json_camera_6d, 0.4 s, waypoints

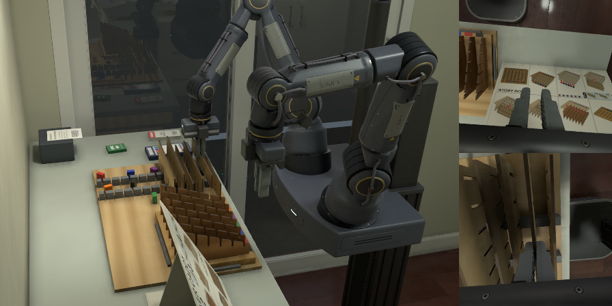R -94 4 1873, -3 88 47, 96 -11 26, 3. L 67 73 1232, -3 88 47, 28 46 -84, 14. Base. Camera 987, 4 -88 -47
{"right": {"position": [-0.094, 0.004, 1.873], "rotation": [-0.284, -0.460, 0.842, 0.958, -0.107, 0.264], "gripper": 0.003}, "left": {"position": [0.067, 0.073, 1.232], "rotation": [0.958, -0.105, 0.266, 0.284, 0.458, -0.843], "gripper": 0.014}, "base": [0.000, 0.000, 0.000]}

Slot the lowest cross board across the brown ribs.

{"right": {"position": [-0.068, 0.007, 1.793], "rotation": [-0.283, -0.459, 0.842, 0.959, -0.107, 0.264], "gripper": 0.000}, "left": {"position": [0.067, 0.074, 1.232], "rotation": [0.958, -0.105, 0.266, 0.284, 0.457, -0.843], "gripper": 0.014}, "base": [0.000, 0.000, 0.000]}
